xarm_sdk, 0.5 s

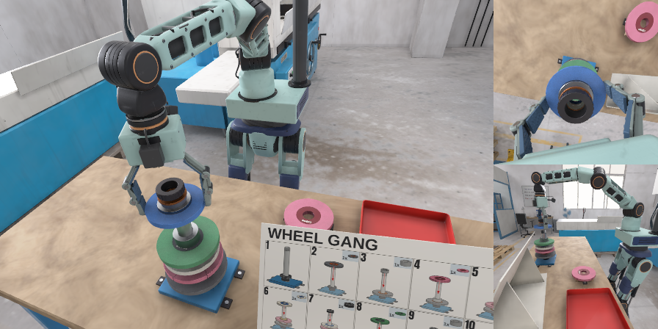R 679 57 260, 0 0 -100, -46 89 0, 118. Base. Camera 1015 385 662, -73 -34 -59, -36 93 -9
arm.set_servo_cartesian([678.8, 56.7, 260.5, -179.8, 0.1, -152.5])
arm.set_gripper_position(728)
base.move(0.0, 0.0, 0.0)

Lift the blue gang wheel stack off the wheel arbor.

arm.set_servo_cartesian([674.5, -18.3, 270.4, -179.8, 0.0, -190.1])
arm.set_gripper_position(670)
